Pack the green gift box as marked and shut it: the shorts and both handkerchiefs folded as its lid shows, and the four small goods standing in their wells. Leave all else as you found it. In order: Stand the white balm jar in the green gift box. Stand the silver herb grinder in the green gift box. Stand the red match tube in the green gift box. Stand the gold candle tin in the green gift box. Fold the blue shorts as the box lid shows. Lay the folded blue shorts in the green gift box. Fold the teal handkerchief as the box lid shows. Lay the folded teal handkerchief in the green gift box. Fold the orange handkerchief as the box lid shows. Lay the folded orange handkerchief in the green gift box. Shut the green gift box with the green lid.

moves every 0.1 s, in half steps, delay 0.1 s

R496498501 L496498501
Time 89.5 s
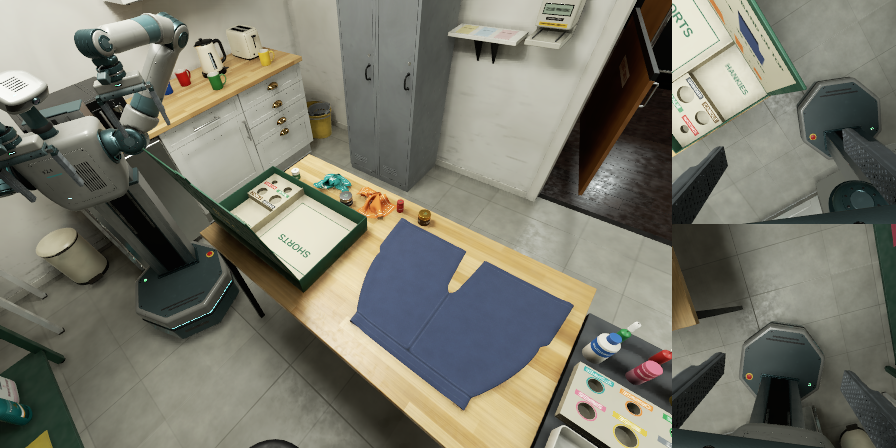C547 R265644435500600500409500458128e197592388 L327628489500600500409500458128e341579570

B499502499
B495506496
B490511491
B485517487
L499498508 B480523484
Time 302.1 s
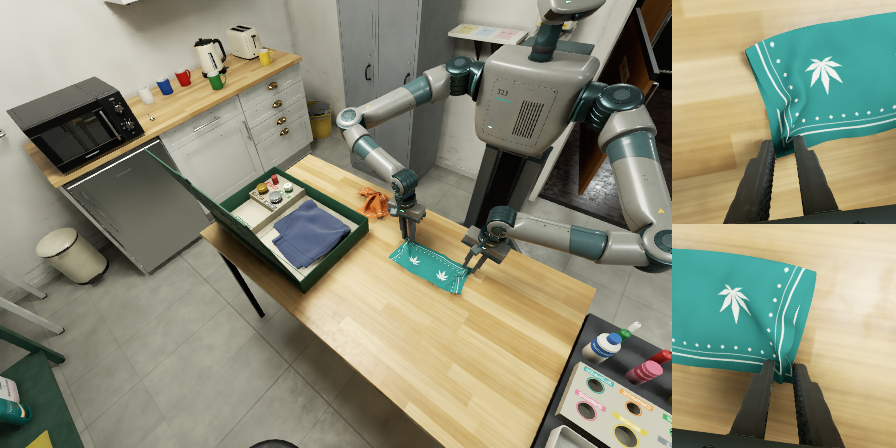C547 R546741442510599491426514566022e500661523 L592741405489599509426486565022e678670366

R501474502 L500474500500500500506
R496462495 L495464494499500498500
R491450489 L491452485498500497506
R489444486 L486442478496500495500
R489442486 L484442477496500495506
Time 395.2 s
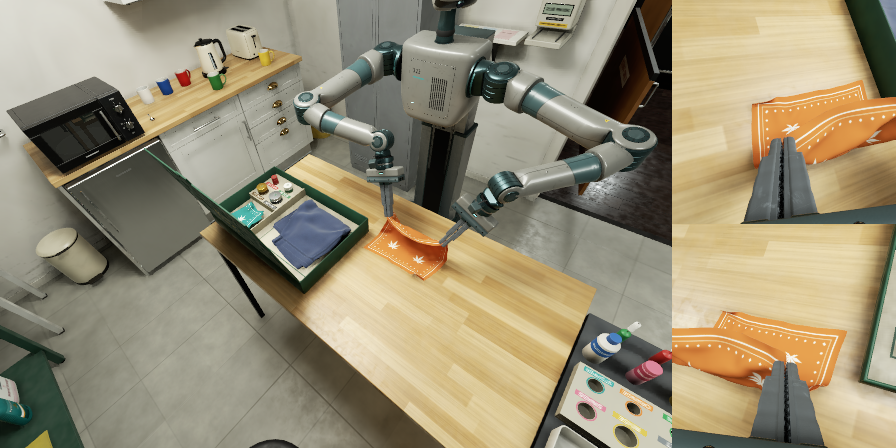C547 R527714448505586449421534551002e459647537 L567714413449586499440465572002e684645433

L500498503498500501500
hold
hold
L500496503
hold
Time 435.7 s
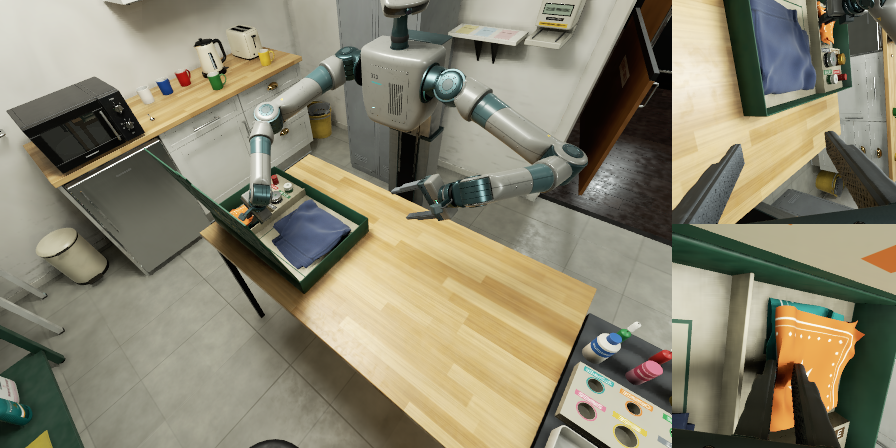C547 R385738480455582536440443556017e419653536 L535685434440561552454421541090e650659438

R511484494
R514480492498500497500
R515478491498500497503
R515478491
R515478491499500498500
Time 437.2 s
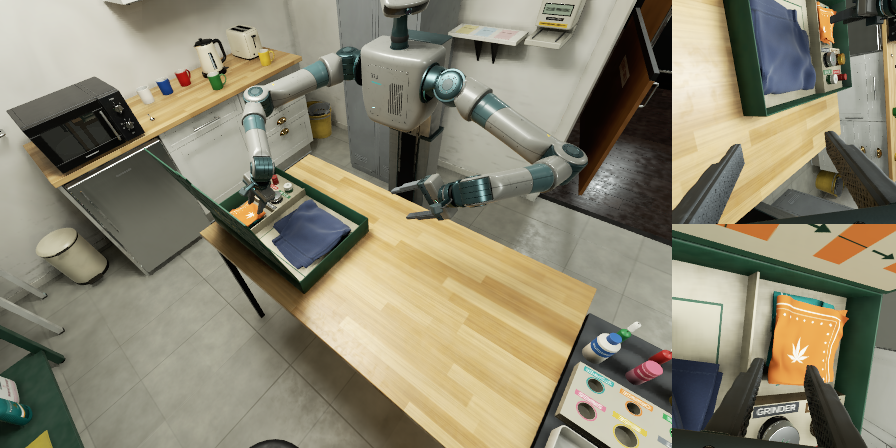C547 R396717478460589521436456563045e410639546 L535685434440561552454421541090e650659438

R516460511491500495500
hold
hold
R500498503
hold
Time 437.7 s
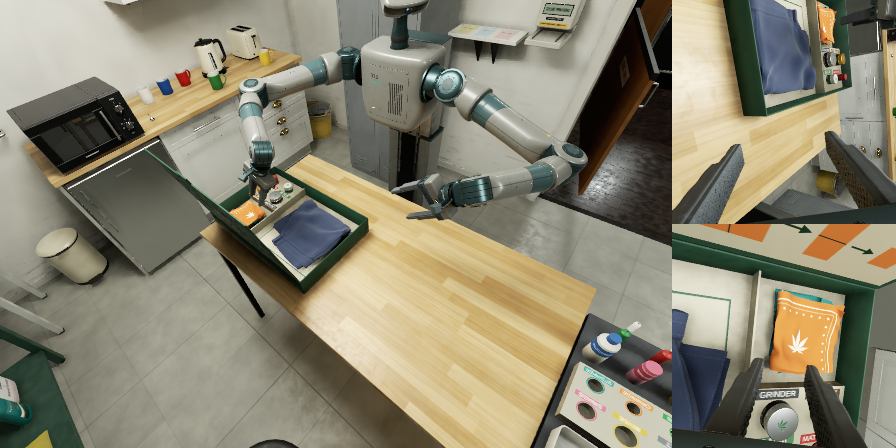C547 R399709479463592515434463565045e406635552 L535685434440561552454421541090e650659438

hold
R501492504e502500499 L501490504e496498498
R500482503e502488499 L501480504e496486498
R500468503e500474497 L500468503e496474498
R500456503e500460497 L500456503e493464498
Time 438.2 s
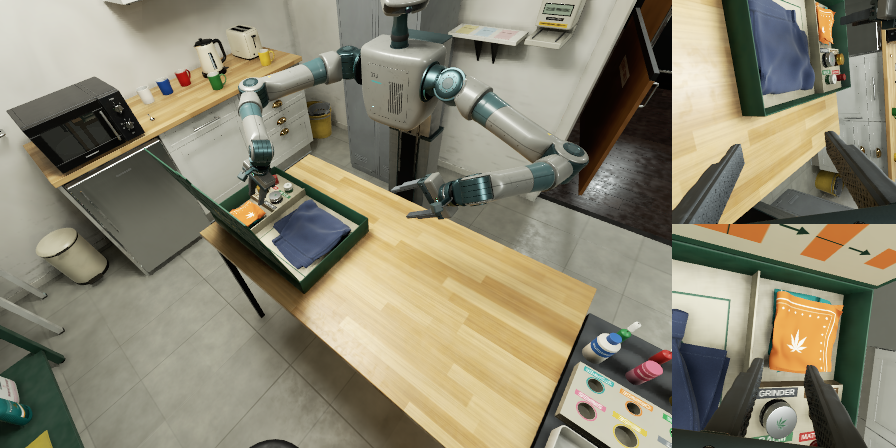C547 R399707479463592515434463565045e406633552 L535683434440561552454421541090e650656438

R500444503e500452497 L500444503e493456498
R500434503e500444497 L501434504e492450496
R500436503e500442497 L501434504e495450496
R500444503e502448496 L500444503e495454496
R501454504e502456496 L500454503e493458498
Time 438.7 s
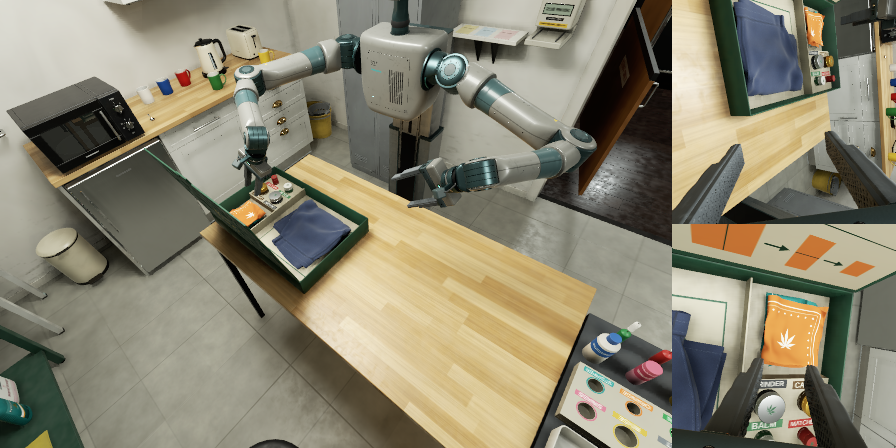C547 R399695479463592515434463565045e406623552 L535671434440561552454421541090e650646438

R500454503e502456496 L500452503e493458498
R500446503e502452496 L500446503e493454498
R500444503e502448496 L501444504e495452496
R501450504e502454496 L501452504e495458496
R501458504e502460496 L501456504e493464498
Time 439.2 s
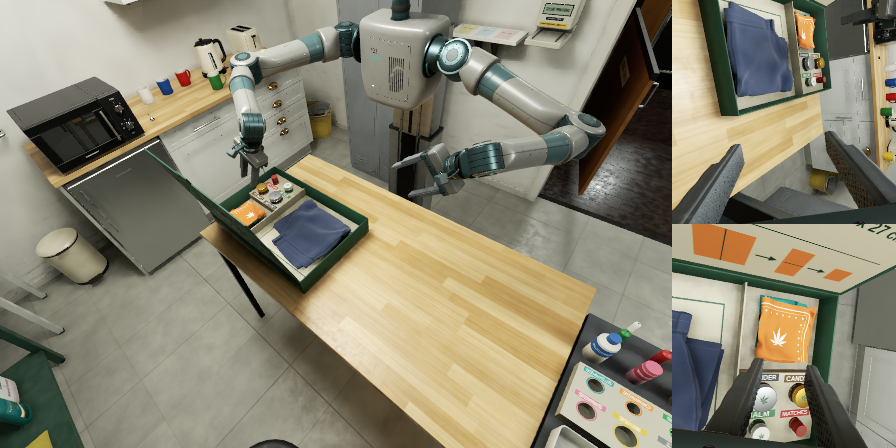C547 R399683479463592515434463565045e406611552 L535660434441561552454421541090e650635438

R500456503e502460496 L500454503e493462498
R500450503e502454496 L500448503e493456498
R500448503e502452496 L500448503e495454496
R501454504e502456496 L501454504e495458496
R501456504e502460496 L501456504e493464498
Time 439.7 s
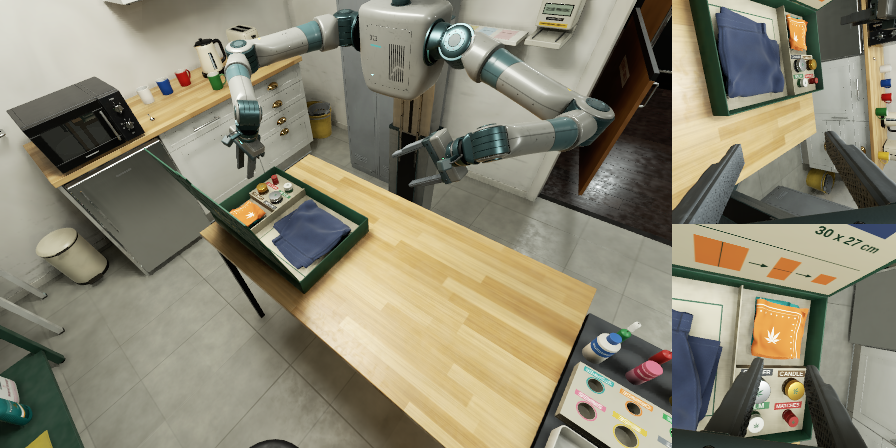C547 R399673479463592515434463565045e406601552 L535649434441561552454421541090e650624438

R500454503e502458496 L500452503e493462498
R500454503e502456496 L500454503e493458498
R500462503e502460496 L500462503e494458499
R501476504e502474496 L501476504e494476499
Le493492498
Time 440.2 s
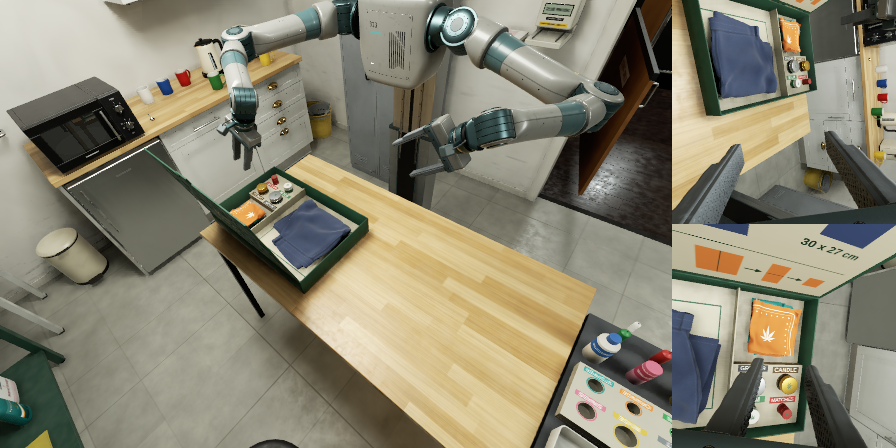C547 R399664479463592515434463565045e406591552 L535640434441561552454421541090e650614438

hold
hold
hold
R500496503
hold
R500492500496504498500
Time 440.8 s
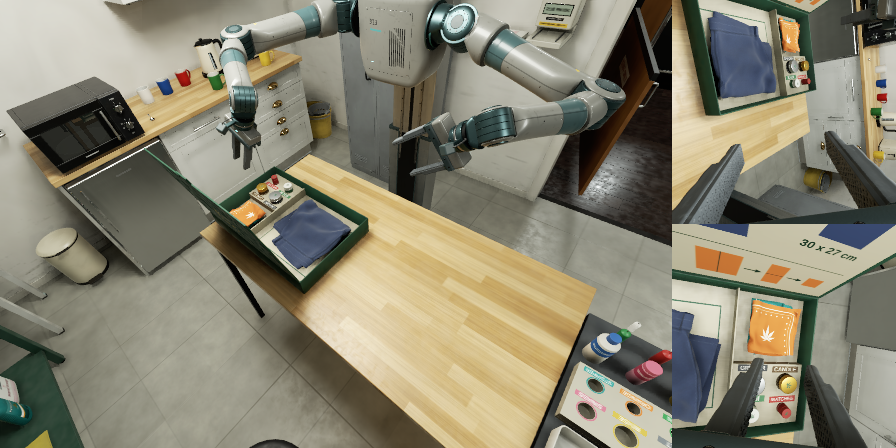C547 R399663479463592516434463565045e406589552 L535639434441561552454421541090e650612438

R501478492488514497500
R498466484481522495500
R497458480478528494500
R498456478477530493500
R500456477477530493500
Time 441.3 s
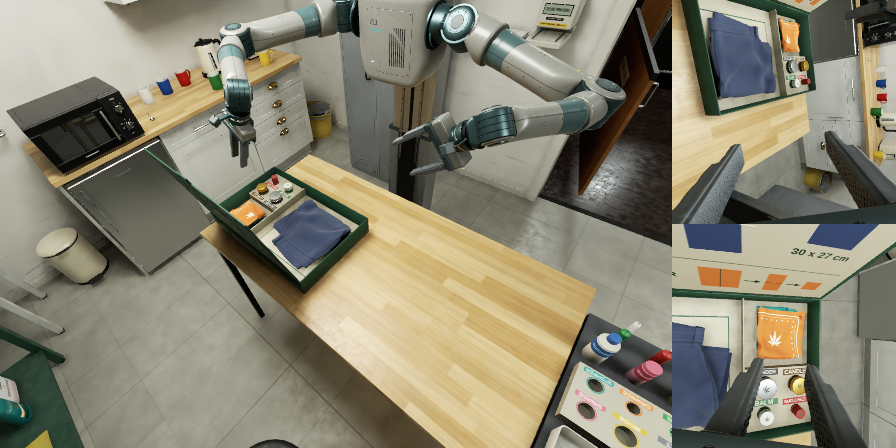C547 R399658476468594510443473577045e406587554 L535639434440561552454421541090e650612438

R499458476477530493500
R497458477477530493500
R496456478477530493500
R496456478477530493500
R497456477475530491500
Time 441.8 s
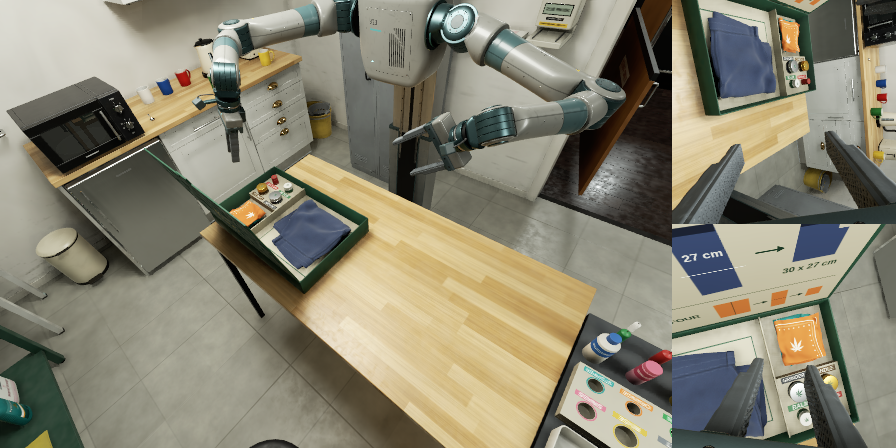C547 R398649470474597501460489591045e405585555 L535639434440561552454421541090e650612438

R497456477475530491500
R497454477477530493500
R497454477477530493500
R494458472477530493500
R487466464476530488500
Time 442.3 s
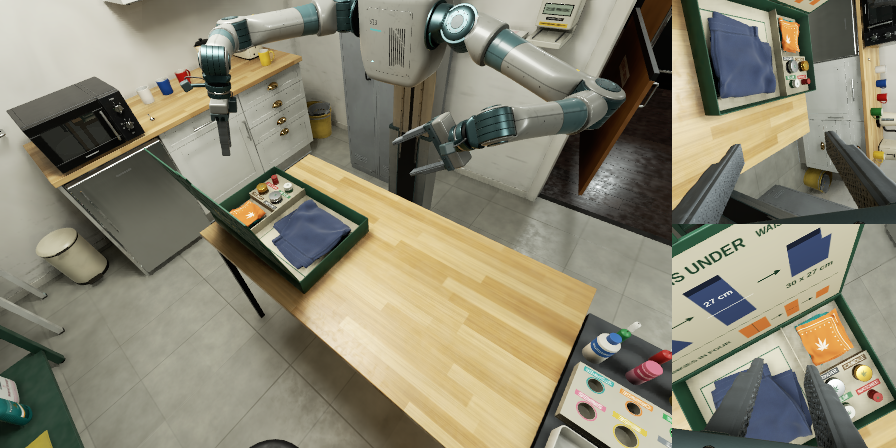C547 R398638464479597487485510598045e404583557 L535639434440561552454421541090e650612438

R483472455476530488500
R479474450475530487500
R479474450475528487500
R479474450475528487500
R479474450475528487500
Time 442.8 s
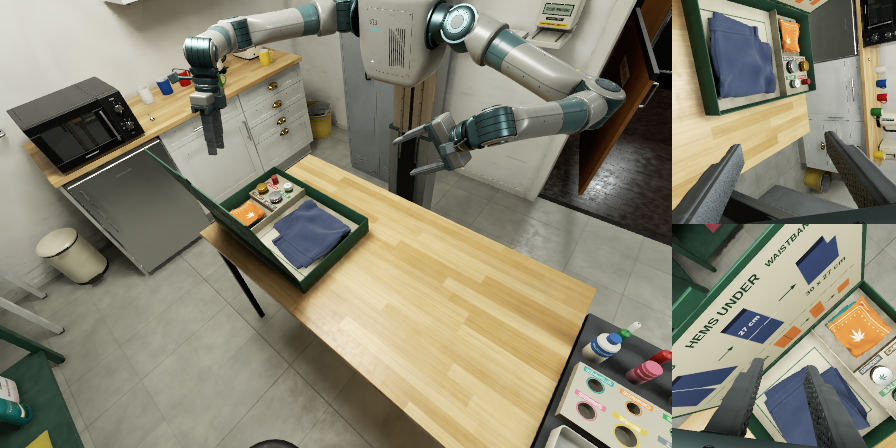C547 R394632453484595473510528595045e405583555 L535639434441561552454421541090e650612438

R478472449473530488500
R476472450473530488500
R476472450473528488500
R476474450475528487500
R476474450475528487500
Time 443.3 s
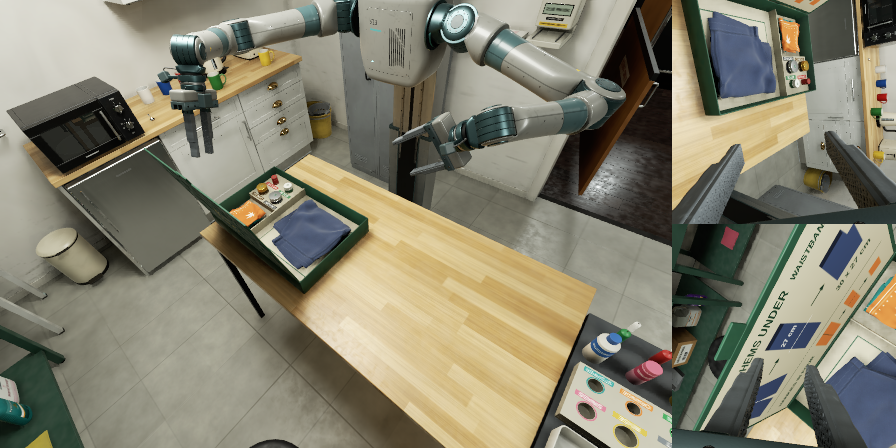C547 R389627442486591460533542585045e407584552 L535639434440561552454421541090e650612438

R476472450475530487500
R476472450473530488500
R480474457477526490500
R487484477
R495492494493506498500
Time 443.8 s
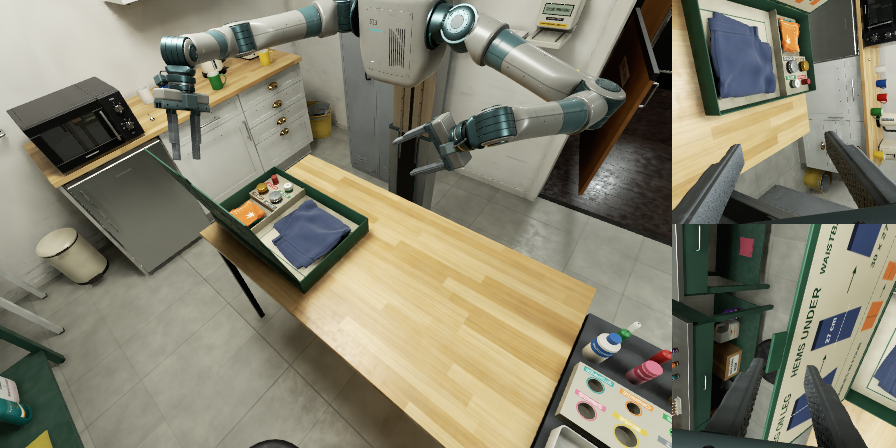C547 R384622429485583447555552566045e409585548 L535639434441561552454421541090e650612438

hold
hold
hold
hold
R498508497
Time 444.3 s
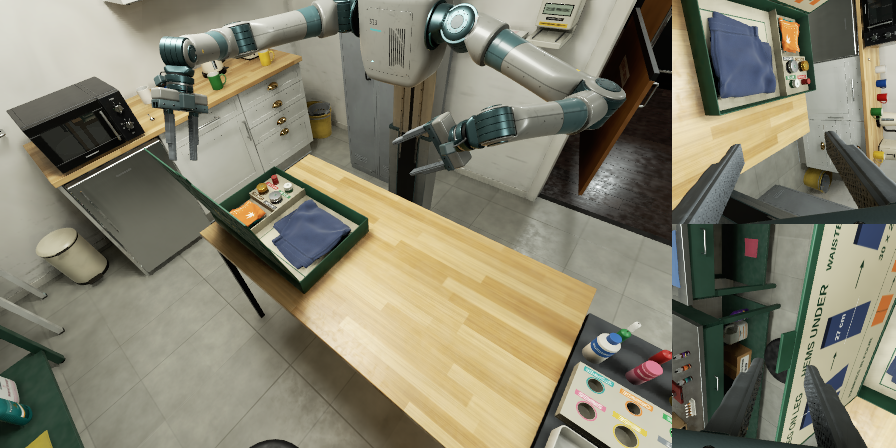C547 R383621428484582445557553563045e409585548 L535639434441561552454421541090e650612438

R494520492
R490530490
R488532491
R490532490
R490530490
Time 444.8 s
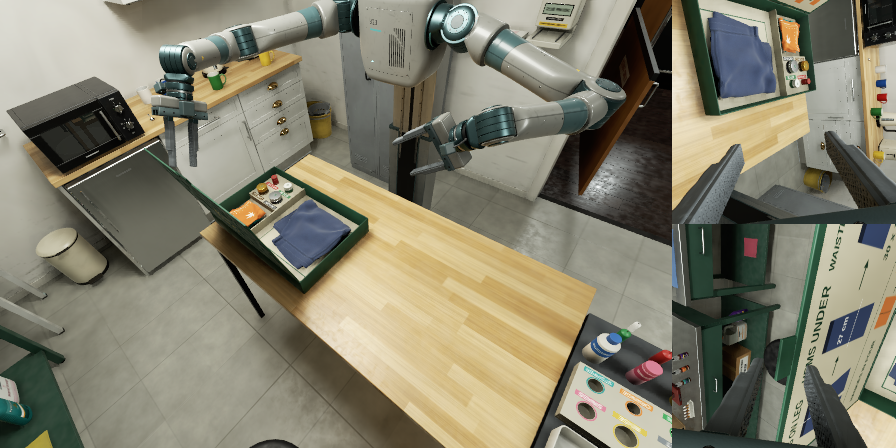C547 R381626426484582445557553563045e411588545 L535639434441561552454421541090e650612438

R491526492
R491520495
R494516495
R495516496
R497510500
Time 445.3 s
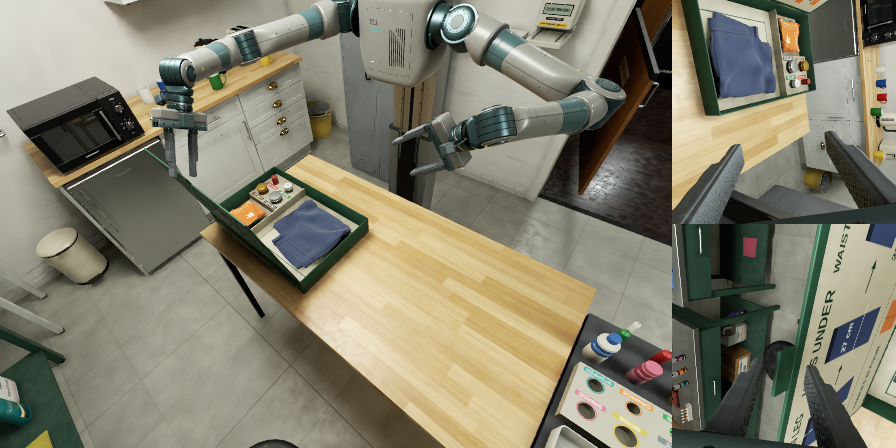C547 R379632423484582445557553563045e413590542 L535639434440561552454421541090e650612438

hold
hold
hold
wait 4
R506494511498500501496
R511492517498500501492
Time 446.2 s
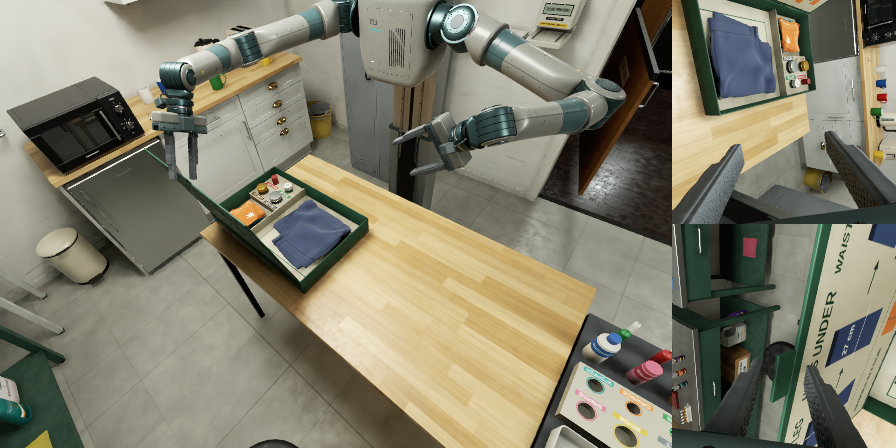C547 R379633422484582445557553563045e413591541 L535639434441561552454421541090e650612438

R516490523
R521490527497500500496
R523490530
R523492530497498500497
R523492530497498500500
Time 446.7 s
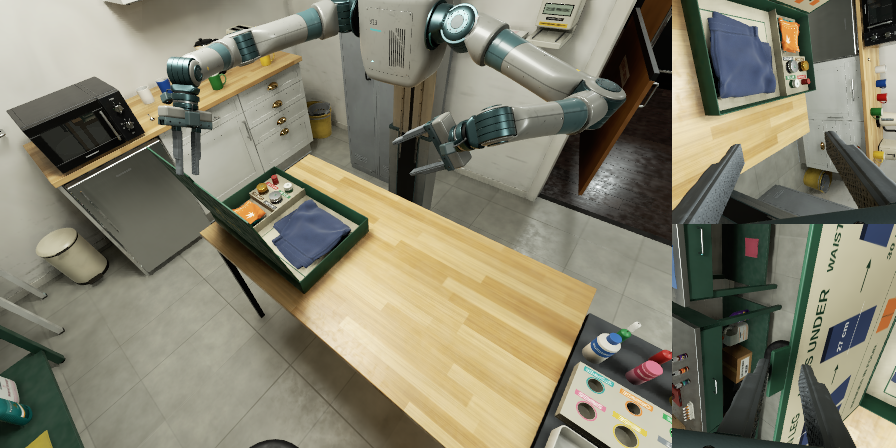C547 R382631427483581444557555562033e409591548 L535639434440561552454421541090e650612438

R523492530497498500497
R526492533
R528492536497498500500
R531494537496498501500
R531494540
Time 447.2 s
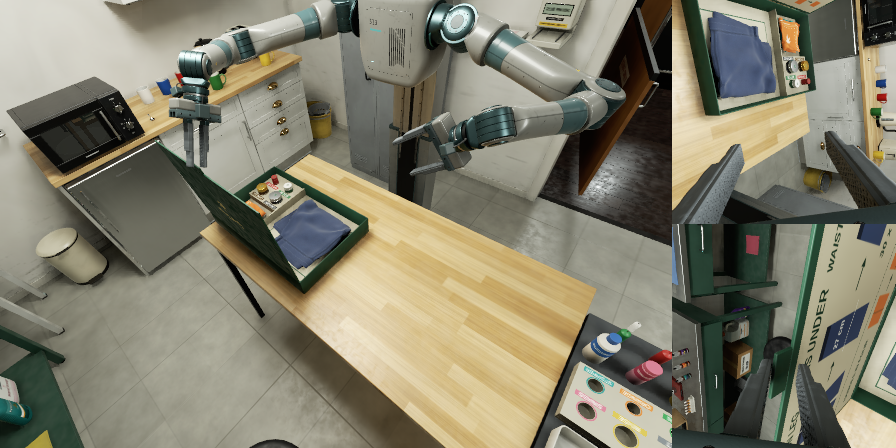C547 R388630434484579442556556561028e403593558 L535639434440561552454421541090e650612438

R533496540
R535498541497498500500
R536500543496498501500
R536502543496498501497
R535502546496498501497
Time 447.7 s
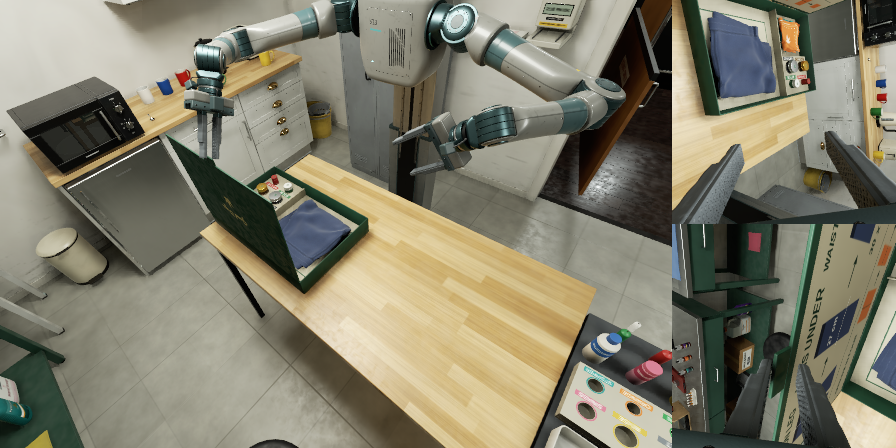C547 R396630442483577439554559560028e399595568 L535639434440561552454421541090e650612438

R535502546
R541506549496498501500
R544510554496498501500
R550516558496498501500
R548516559496498501500
